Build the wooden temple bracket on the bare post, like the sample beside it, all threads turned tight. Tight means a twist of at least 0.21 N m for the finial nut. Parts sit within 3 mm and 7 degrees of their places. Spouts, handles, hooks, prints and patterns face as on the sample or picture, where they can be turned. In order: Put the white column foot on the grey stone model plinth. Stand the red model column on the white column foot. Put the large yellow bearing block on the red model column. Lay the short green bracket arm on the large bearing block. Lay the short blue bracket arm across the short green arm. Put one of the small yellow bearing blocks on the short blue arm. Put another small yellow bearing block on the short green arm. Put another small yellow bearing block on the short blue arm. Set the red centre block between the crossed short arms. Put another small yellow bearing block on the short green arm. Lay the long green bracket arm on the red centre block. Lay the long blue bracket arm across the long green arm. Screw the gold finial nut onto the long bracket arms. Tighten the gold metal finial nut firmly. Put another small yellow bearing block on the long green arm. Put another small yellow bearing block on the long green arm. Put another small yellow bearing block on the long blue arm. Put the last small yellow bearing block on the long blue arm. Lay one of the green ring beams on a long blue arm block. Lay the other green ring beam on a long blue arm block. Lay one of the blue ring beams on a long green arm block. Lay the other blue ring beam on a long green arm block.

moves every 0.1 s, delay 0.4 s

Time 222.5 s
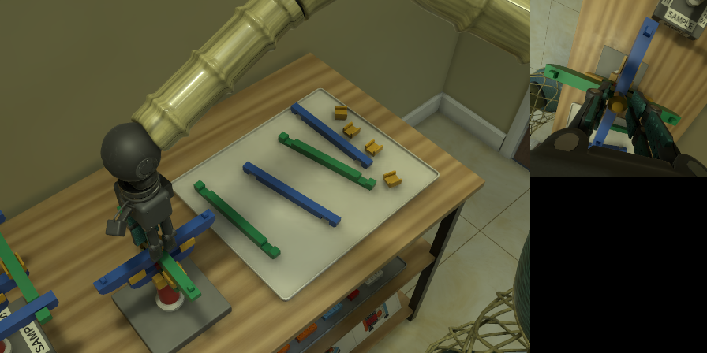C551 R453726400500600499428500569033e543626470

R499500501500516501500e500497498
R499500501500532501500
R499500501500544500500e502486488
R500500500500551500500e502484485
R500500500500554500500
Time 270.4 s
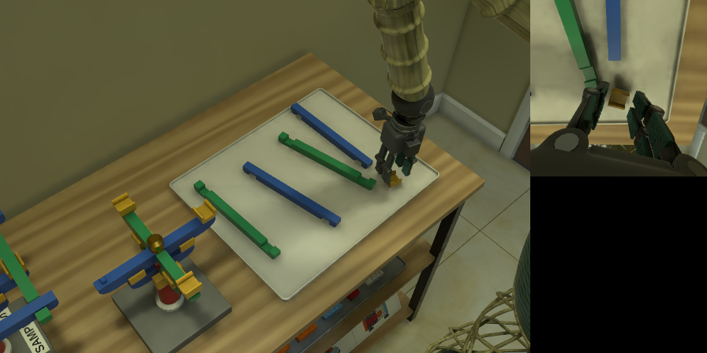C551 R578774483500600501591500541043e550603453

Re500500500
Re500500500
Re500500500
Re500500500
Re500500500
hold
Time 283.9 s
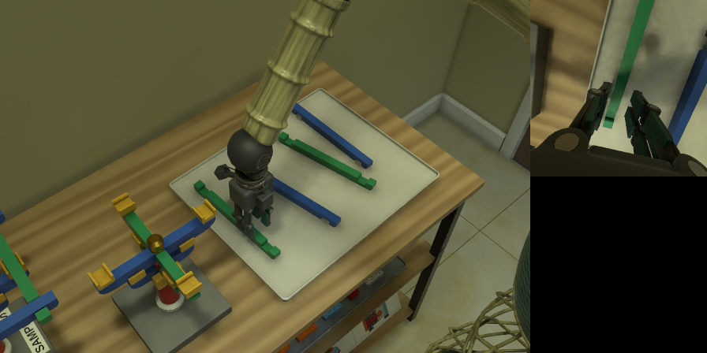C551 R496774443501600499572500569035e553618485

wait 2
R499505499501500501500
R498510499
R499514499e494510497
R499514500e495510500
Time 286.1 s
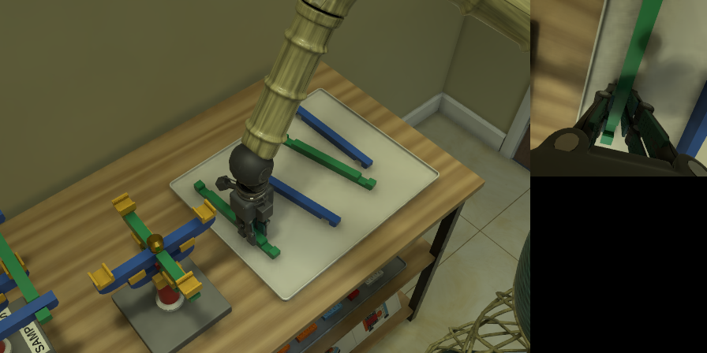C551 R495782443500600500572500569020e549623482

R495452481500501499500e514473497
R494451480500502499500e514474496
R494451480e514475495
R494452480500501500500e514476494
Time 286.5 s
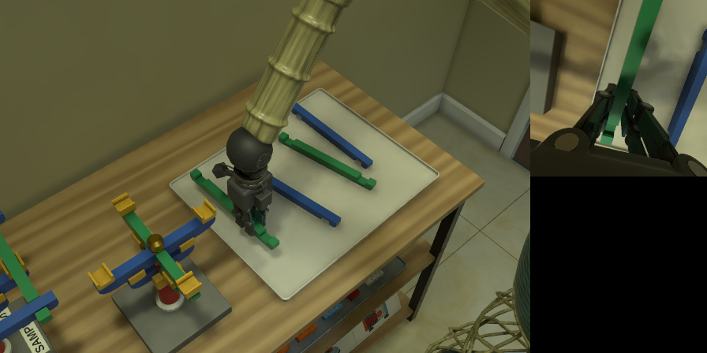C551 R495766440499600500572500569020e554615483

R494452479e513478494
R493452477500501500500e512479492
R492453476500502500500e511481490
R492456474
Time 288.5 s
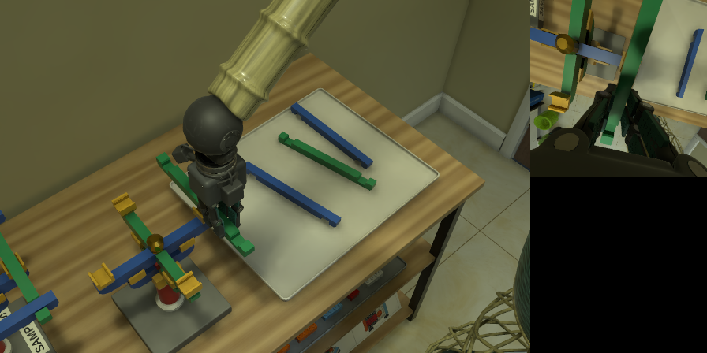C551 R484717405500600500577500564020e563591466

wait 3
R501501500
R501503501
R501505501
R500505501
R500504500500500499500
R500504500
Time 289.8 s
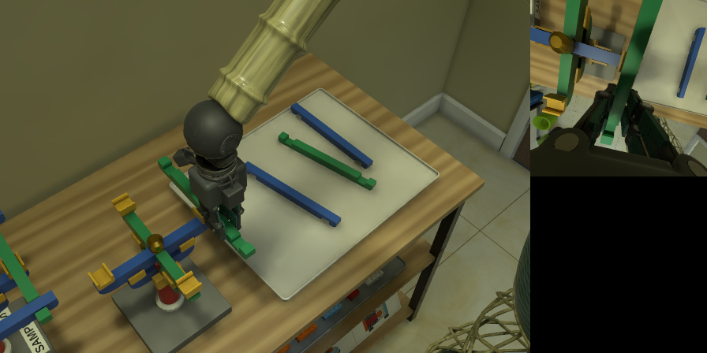C551 R484720406501600500577499564020e562592466

R500504500
hold
R500502500500500500500
hold
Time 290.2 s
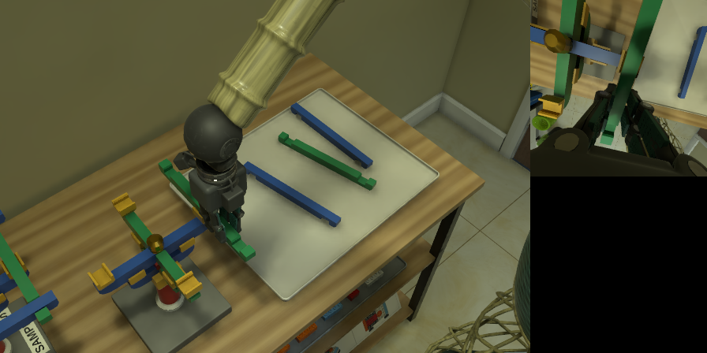C551 R484722406501600500577499564020e561593465

hold
hold
hold
hold
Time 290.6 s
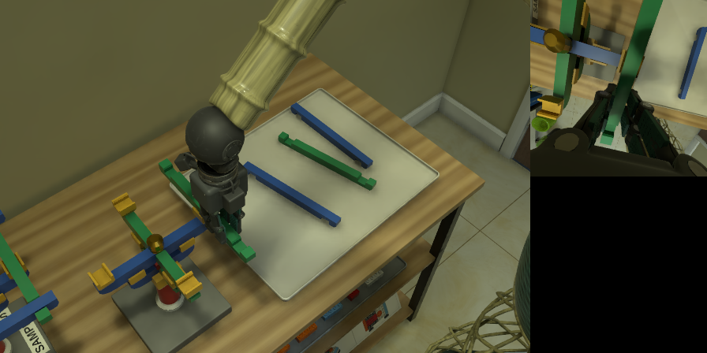C551 R484722406500600501577500564020e561592464

R500500500500500500500
hold
hold
hold
R500500500500500500510
R500500500500500500507
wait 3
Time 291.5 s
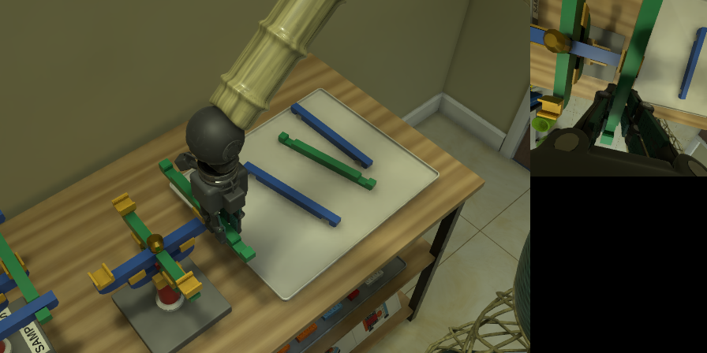C551 R484722406500600501577500564020e561592464

hold
R500491500500500499500
R501482501500500499508
R505478505
R510481511500499500500
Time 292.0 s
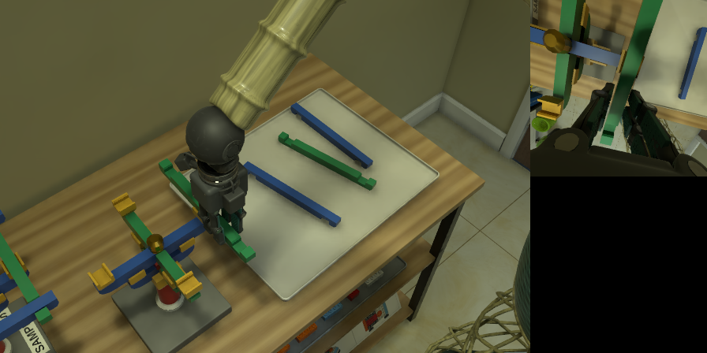C551 R484722406500600501577500564027e561592464

R516494521500498500500e515493522
R523509529500497500500e514498527
R528520535499497499500
R530524536500497499500
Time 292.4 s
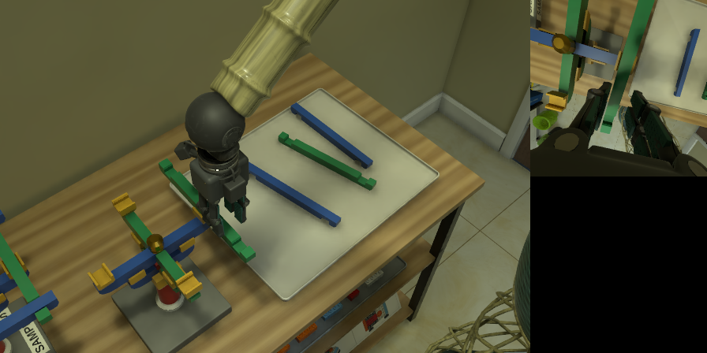C551 R485715407500600501577499564035e564589466

R530525537500497500500e513500525
R530524536500497500500e513502527
R530525537500497500500e513503526
R530526537500497500500e512504523
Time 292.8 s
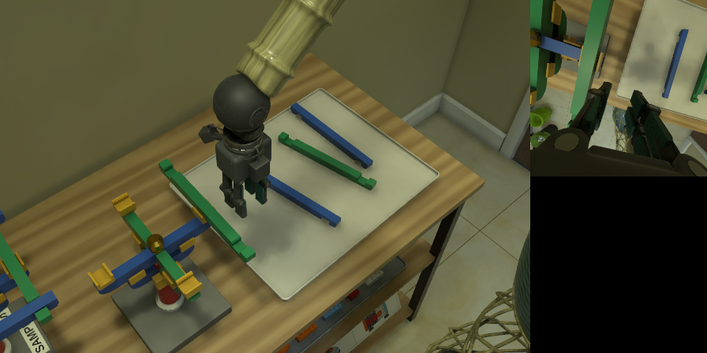C551 R496720421501600500574500567035e570587476

R530525537501497500500e512504522
R530525537501497499500
R530525536500497499500
R530525537500497500500e512506521
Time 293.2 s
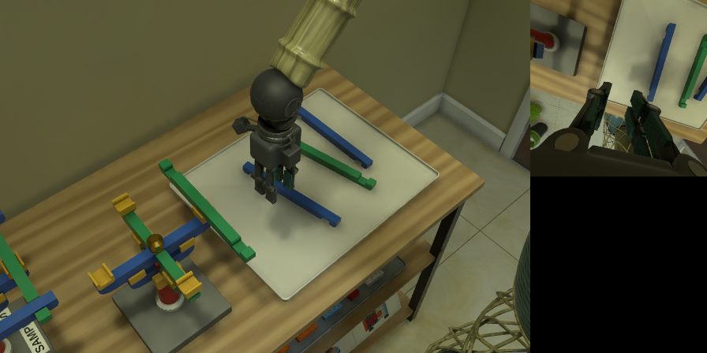C551 R507730435500600499571500570035e576588487

R530525537501496500500e512507521
R530525537501496500500e511507519
R530525537501497500500e510507518
R530525537500497500500
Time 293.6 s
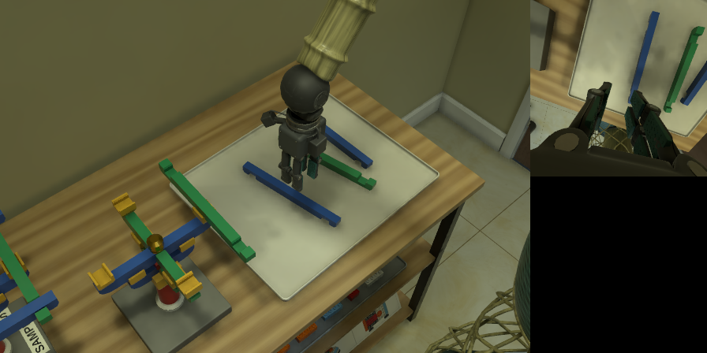C551 R522742453501600499568500574035e581590497

R529524535500497499500
R528523534501497499500e508509515
R524521530e507509513
R521518525501498500500e506508511
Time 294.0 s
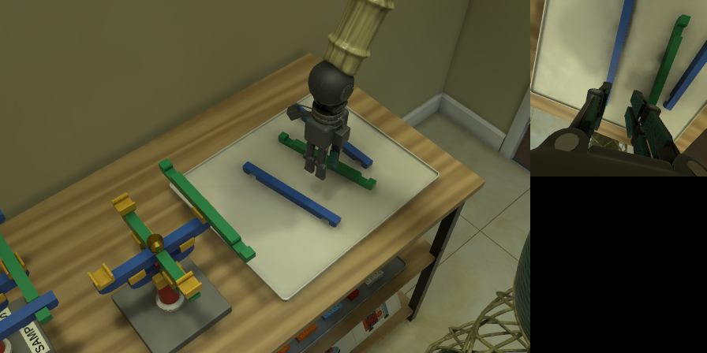C551 R533752467500600500564500577035e587593506

R517516520e502507508
R513515515500499500500e498507505
R507517509e491509501
R503518504e486511497
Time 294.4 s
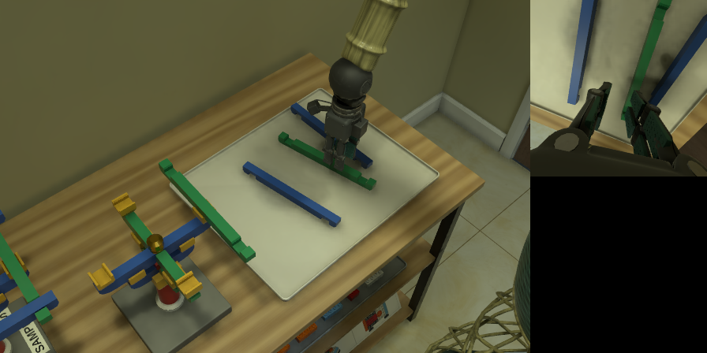C551 R546763483501600500561500580035e591597514

R502516501e486510496
R500511500
R500506499
R500503499
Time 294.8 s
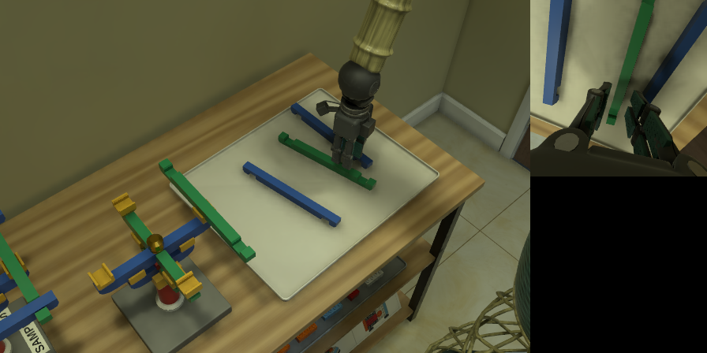C551 R551770489500600499559500580035e591601517

hold
R499500500500499500500
hold
hold
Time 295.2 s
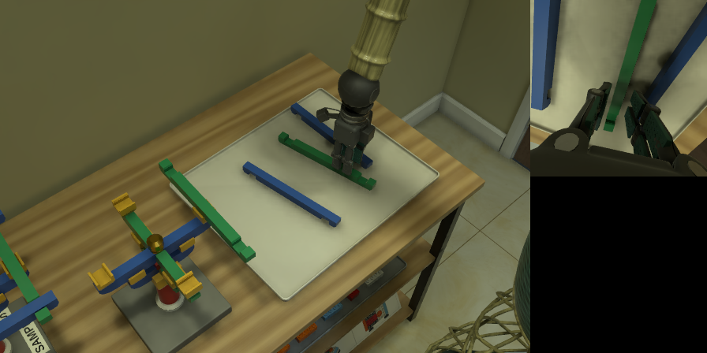C551 R551775489501600500559500580035e586604516

hold
R500504500
R501510500
R500513500501499501500
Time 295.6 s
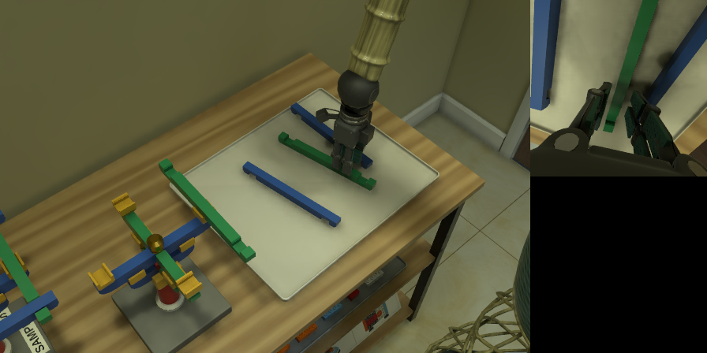C551 R551775489501600499559500581035e586605516

R500513499
R500510499500500500500
R501507500e498507503
Re500504503
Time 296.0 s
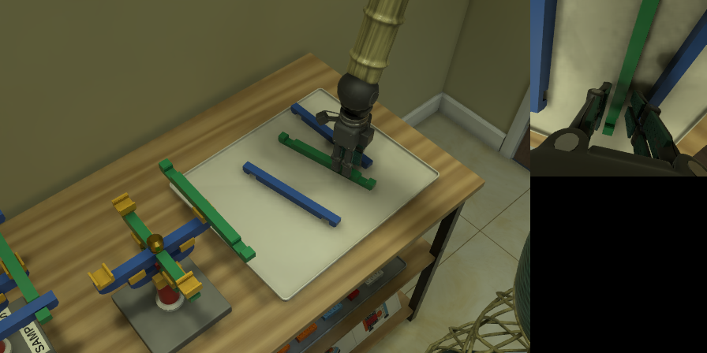C551 R551777489501600499559500581035e584606515

hold
hold
R500500499500500500475
hold
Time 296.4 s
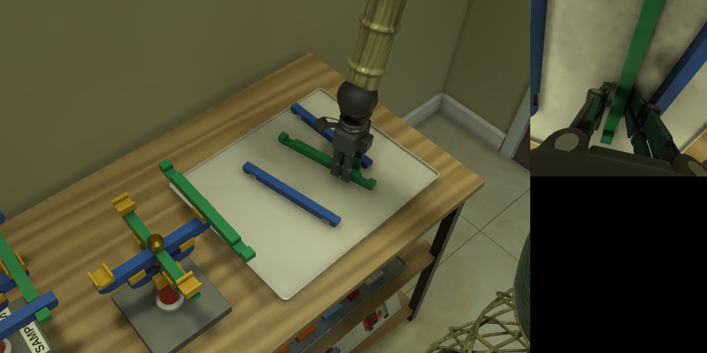C551 R551782489500600500558500581035e579609514

hold
hold
hold
hold
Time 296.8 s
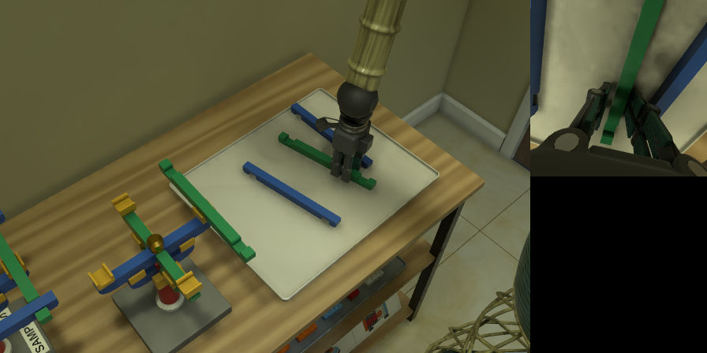C551 R551782489500600500558500581031e579609514

R499489499
R497478497
R491470489e515480498
R484467481500501500500e513481496
R475467473500502500500e507483492
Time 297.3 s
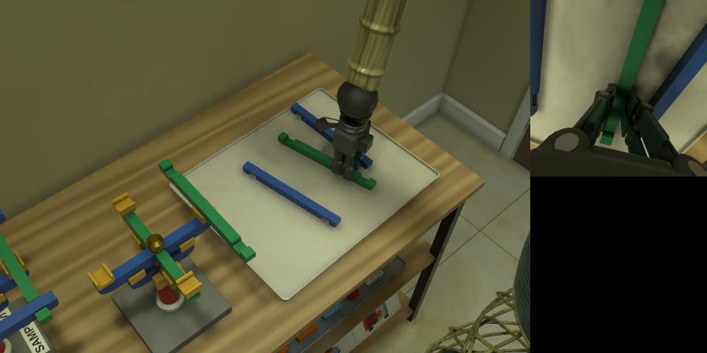C551 R551782489500600500558500581020e579609514

R470470468500502500500e501488490
R468470466500502500500e498489488
R468470465500502500500e497490487
R468470465500502500500e496491486
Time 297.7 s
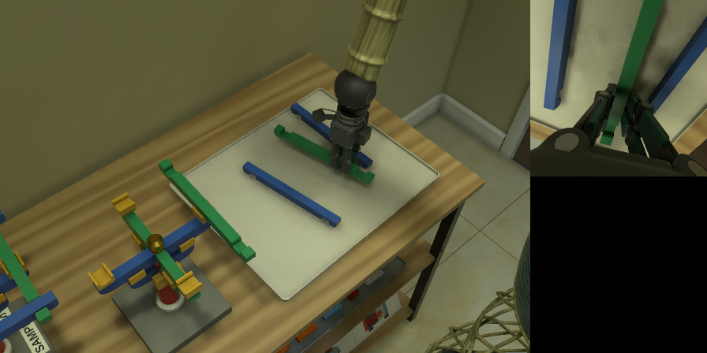C551 R547770485500600500559500581020e585601512

R468470465499502501500e495491485
R468470465499502501500e494492485
R468470465500502500500e492493484
R468470466500502500500e491494483
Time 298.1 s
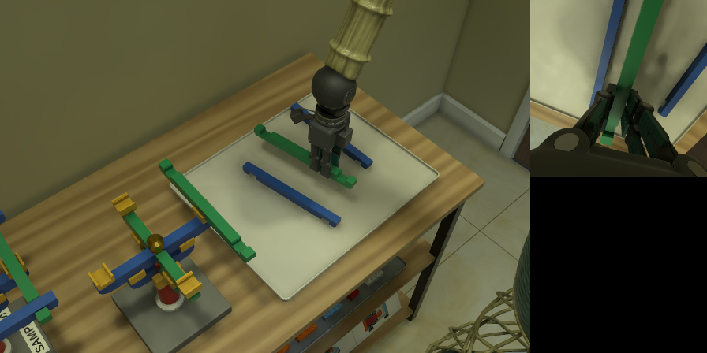C551 R536759473500600500561499579020e584596507

R467470465499502501500e491494482
R468471465499502501500e490495482
R469470466500503500500e489496480
R468470466e489496479
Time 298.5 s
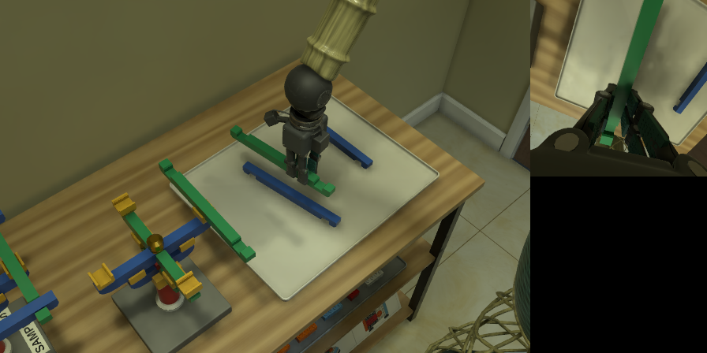C551 R522746457500600500563500577020e581592500

R467471465500502501500e488497478
R467474464500502501500e486499476
R466476463499502501500e483501474
R465479462499502500500e481504472
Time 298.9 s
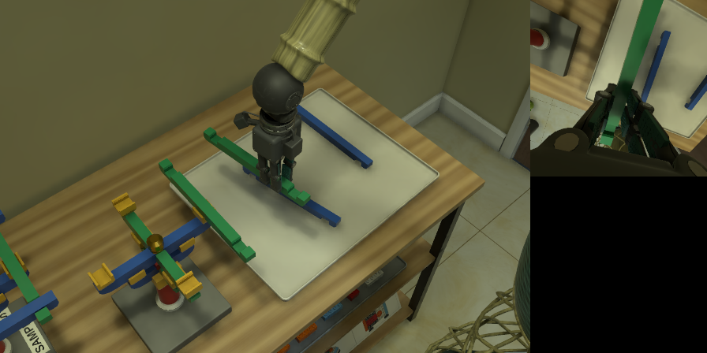C551 R506731441500600500566499575020e577590491

R464482461500503500500e480506470
R464486460500503501500e478509468
R464488460500502501500e478510467
R463491460500502501500e476514465
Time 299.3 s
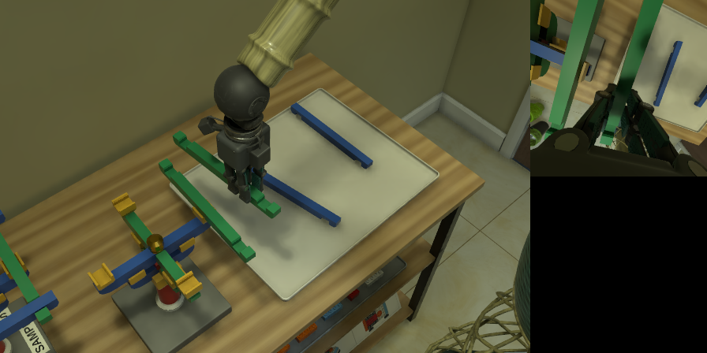C551 R491720425500600500569500573020e570589481

R462494460500503501500e476517464
R462496459500503501500e476520463
R462497459500502501500e477522462
R465498463500502501500e479522463
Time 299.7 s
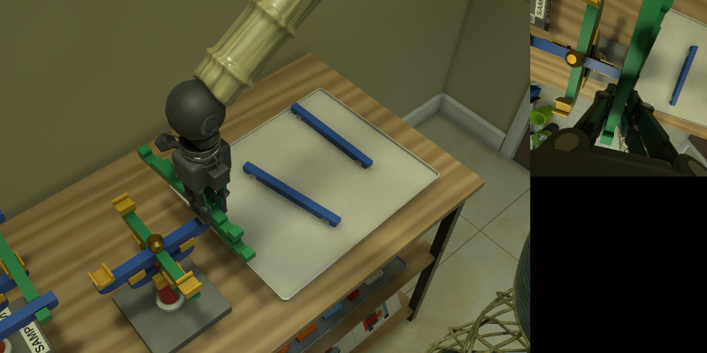C551 R476713408501600500572499570020e561593467

R468498465500502501500e482522465
R472498470500502501500e485521469
R476498475e488519473
R481501480500501501500e491517479
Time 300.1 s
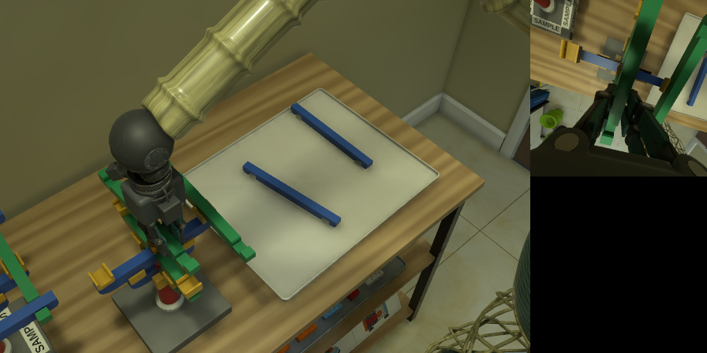C551 R459711390501600500574499567020e550602451

R485504485500501501500
R491510491500501501500
R495515496
R499515498
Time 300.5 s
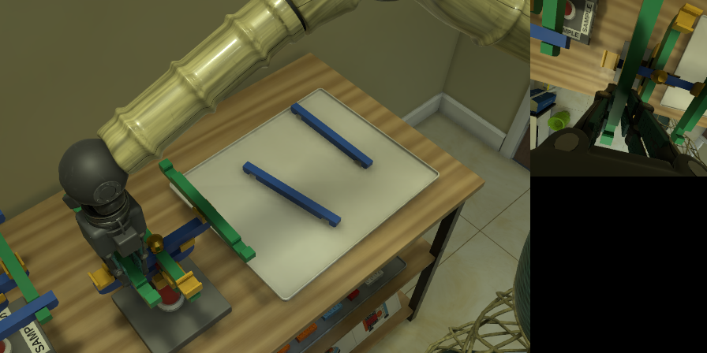C551 R447710376501600500576499565020e543612437

R500511500
R500506501
hold
R500501500
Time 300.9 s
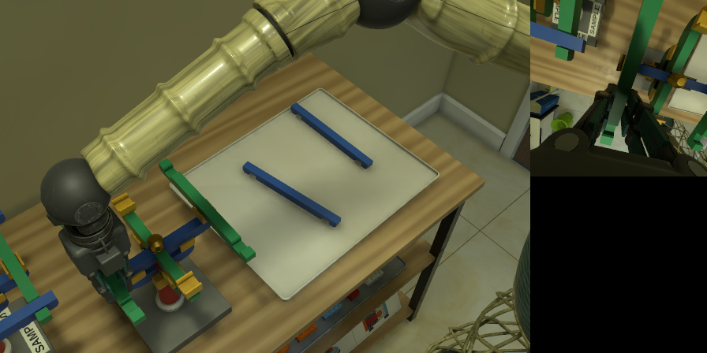C551 R442714372500600500577500564020e540618431

hold
hold
hold
hold
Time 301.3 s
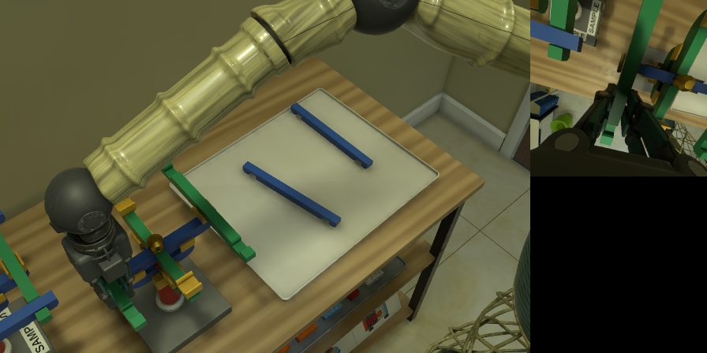C551 R442718372500600500577500564020e539619431

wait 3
R500500500
R500502500
R500504500500501499500
R500505500
R500505500
R500505500
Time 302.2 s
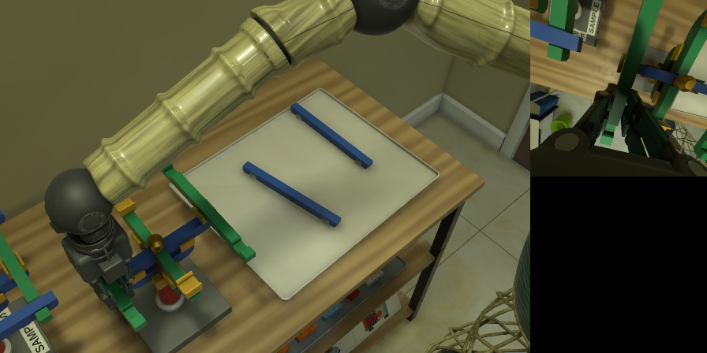C551 R442718372500600500577500564020e539619431

R500505500
R500505500
R501505500
R501504500
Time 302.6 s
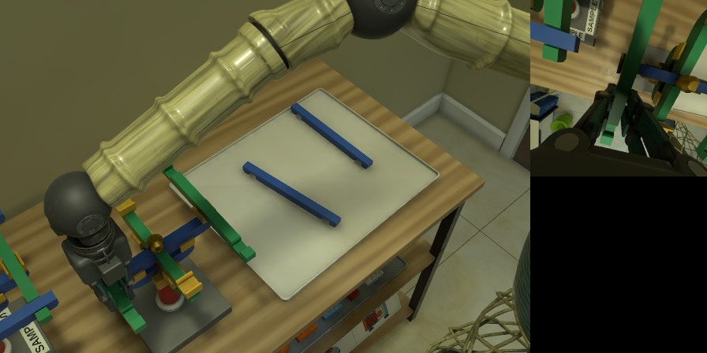C551 R442720372501600500577499563020e539621430

R500503500
hold
hold
R500502500
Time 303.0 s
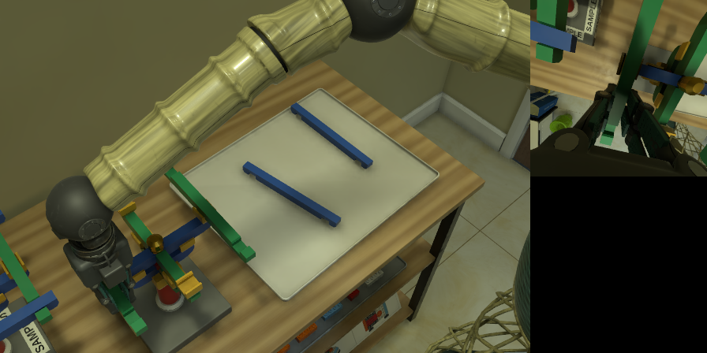C551 R442722372501600500577499563020e538622430

hold
hold
R500500500500500500500
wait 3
R500500500500500500510
R500500500500500500507
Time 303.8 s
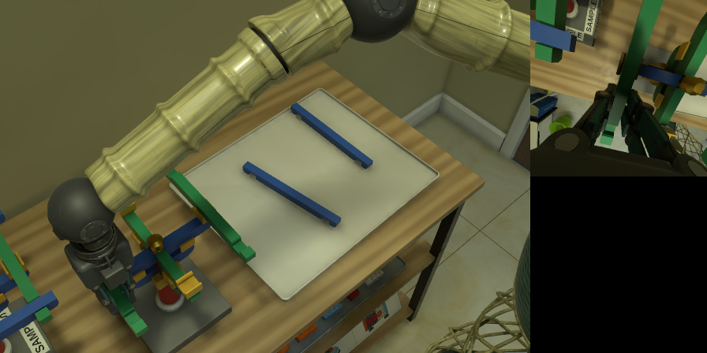C551 R442723372500600501577500563020e538622430

hold
hold
hold
hold
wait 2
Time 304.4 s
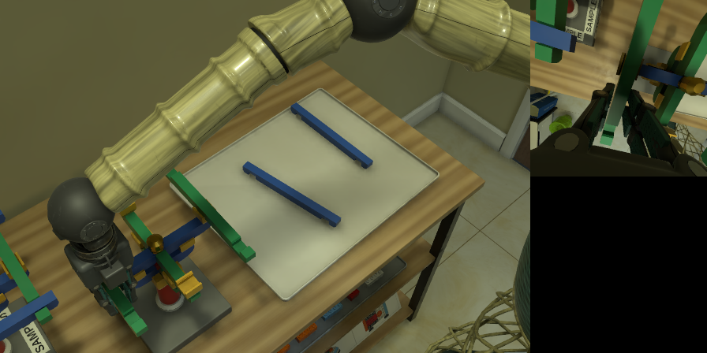C551 R442723372500600501577500563027e538622430

R501492500
R502482500500500499508
R506475505
R511474511500499500500
R518481520499498500500e513475525
R526492527499498500500e514475533
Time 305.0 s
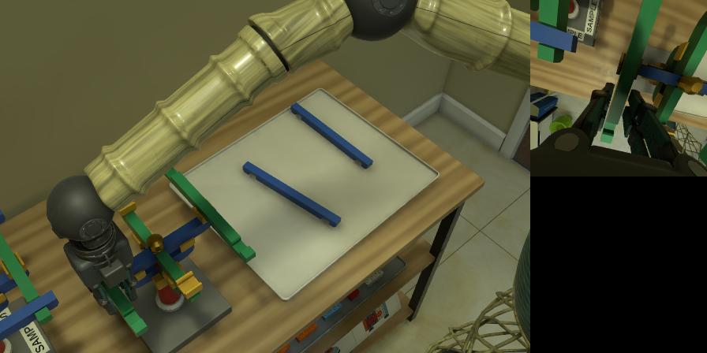C551 R442720372500600501577499563027e539621430

R532499534500498500500e517474536
R536501537500497500500e520473537
R538501538500497499500e521475537
R537502539500497499500e522478537
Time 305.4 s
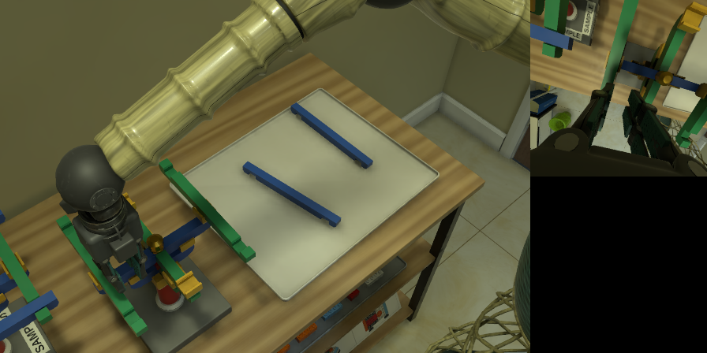C551 R446712376500600500576500565027e543612435

R537503539e522480536
R537505538500498499500e522483534
R537507538501497499500e522485533
R536511538501497499500e521489532
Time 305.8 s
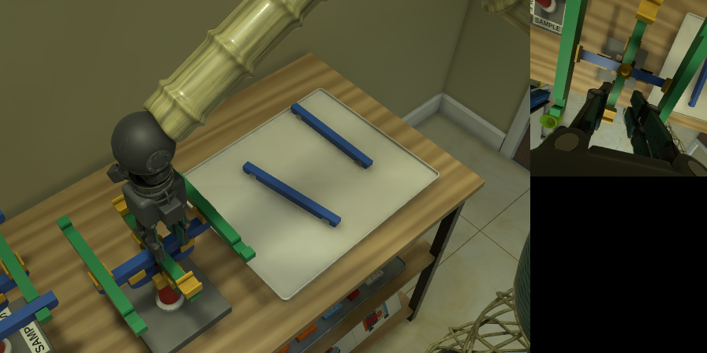C551 R463712394500600500573500568035e552600451

R535515537500497499500e520492530
R534519536500497499500e518495528
R533523534e515498525
R531527533500498500500e512500523
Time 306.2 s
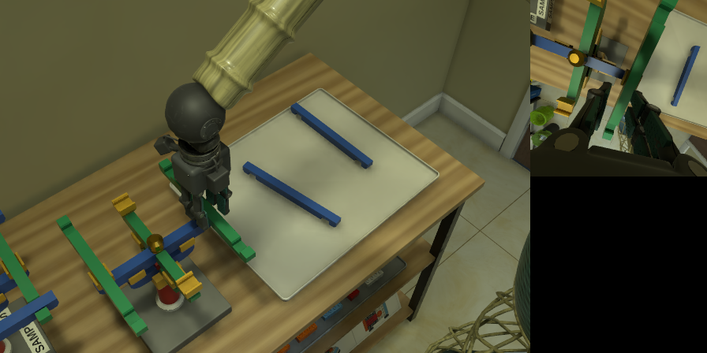C551 R479715411500600500571500571035e562592467

R530531531500498500500e508503520
R529533530500498500500e506505518
R528534529501498499500e503507515
R527535528501498499500e502508514
